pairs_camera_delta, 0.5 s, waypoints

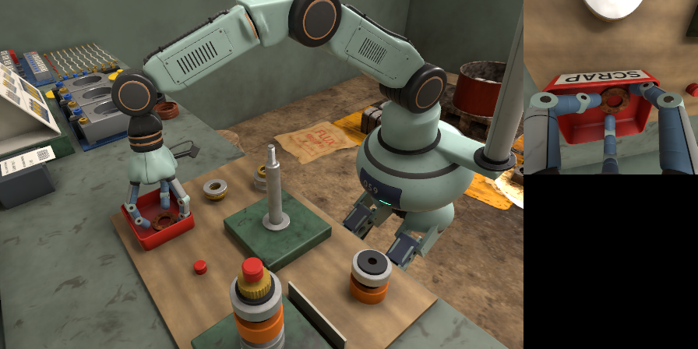R -201 82 706, 8 90 43, 8 42 -90, 51, tips 0 -23 134, 35 18 148, -34 18 148. Base. Camera 1365, -7 -80 -60

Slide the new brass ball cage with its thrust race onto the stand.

position x=-2 y=-18 z=-14 grip=-2 thumb thumb_x=+0 thumb_y=+0 thumb_z=+0 index index_x=-3 index_y=+0 index_z=-2 middle middle_x=+1 middle_y=+1 middle_z=-2 | base forward=+0 left=+0 turn_left=+0.0
